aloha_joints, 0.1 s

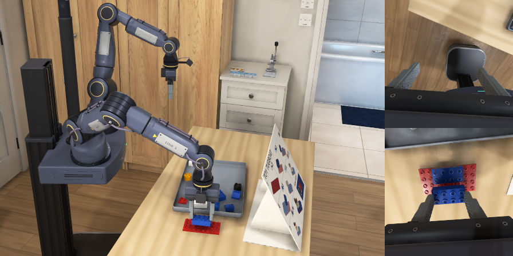R joints 47 44 27 74 -42 61 -89, 496 -486 886, 0 0 -100, 99 -17 0, 56. L joints -15 6 -9 110 -21 68 15, 375 234 1069, 0 0 -100, 0 -100 0, 110. Torso joints 539. Camera 413 -1752 1798, 3 91 -42, 100 -2 2
[-0.270, 0.103, -0.159, 1.916, -0.359, 1.188, 0.258, 1.00, 0.813, 0.773, 0.471, 1.295, -0.733, 1.069, -1.546, 0.51, 0.539]

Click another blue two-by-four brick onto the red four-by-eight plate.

[-0.270, 0.103, -0.159, 1.916, -0.359, 1.188, 0.258, 1.00, 0.810, 0.792, 0.462, 1.297, -0.744, 1.049, -1.542, 0.43, 0.539]
